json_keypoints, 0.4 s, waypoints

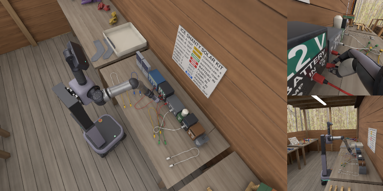R 570 -389 849, 64 -18 -75, -27 -96 0, 2, tips 9 29 104, 14 49 106, 5 38 53, -8 36 46. Base. Camera -165 -856 2340, 37 36 -86, 71 -71 1
{"arm": {"points": [493.3, -367.1, 938.5, 572.9, -379.0, 848.9, 567.0, -399.7, 848.9], "thumb": [9.3, 29.3, 104.0], "index": [13.8, 48.9, 105.9], "middle": [5.5, 37.9, 52.6], "ring": [-8.4, 36.0, 46.4]}, "base": [0.0, 0.0, 0.000]}

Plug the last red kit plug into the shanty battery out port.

{"arm": {"points": [497.1, -368.2, 938.1, 576.6, -380.8, 848.5, 571.1, -400.1, 848.6], "thumb": [16.1, 56.3, 91.9], "index": [18.6, 20.9, 90.8], "middle": [5.5, 37.9, 52.5], "ring": [-8.4, 36.1, 46.3]}}
